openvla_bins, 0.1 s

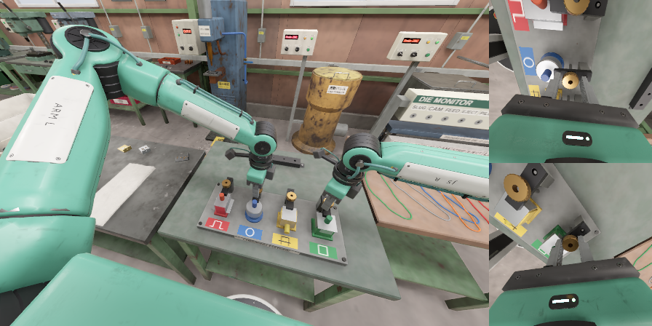R 270 126 523, 0 73 69, 70 -49 52, 30. L 46 88 564, 0 73 69, 35 -64 68, 40. Base. Camera 562, 0 -73 -69

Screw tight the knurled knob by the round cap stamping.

128 128 128 128 137 136 62 128 128 128 128 127 128 93 128 128 128
